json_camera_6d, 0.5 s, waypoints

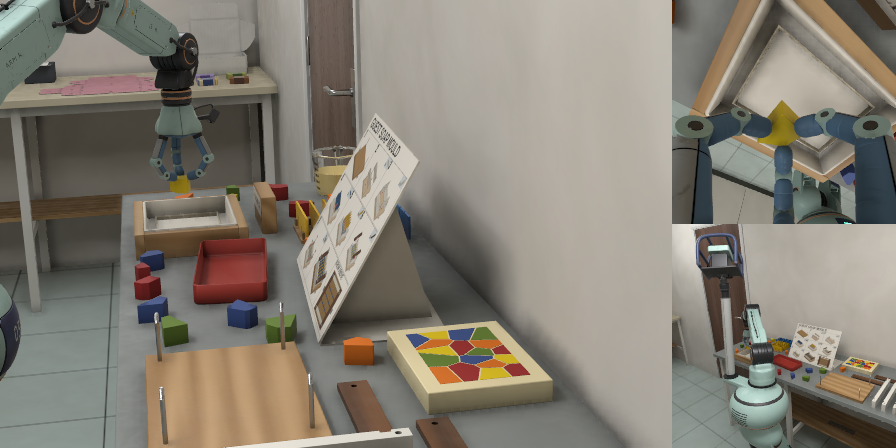R -305 -89 2188, 3 97 25, 28 23 -93, 25, tips 0 -21 132, 17 9 133, -18 10 132. Base. Camera 586, -3 -96 -26
{"arm": {"position": [-0.305, -0.089, 2.188], "rotation": [0.960, -0.094, 0.265, 0.280, 0.232, -0.931], "gripper": 0.025, "thumb": [0.000, -0.021, 0.132], "index": [0.017, 0.009, 0.133], "middle": [-0.018, 0.010, 0.132]}, "base": [0.000, 0.000, 0.000]}

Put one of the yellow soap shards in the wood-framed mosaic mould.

{"arm": {"position": [-0.304, -0.089, 2.187], "rotation": [0.960, -0.094, 0.265, 0.280, 0.234, -0.931], "gripper": 0.010, "thumb": [0.000, -0.018, 0.131], "index": [0.014, 0.008, 0.131], "middle": [-0.015, 0.008, 0.130]}, "base": [-0.014, 0.045, -0.002]}
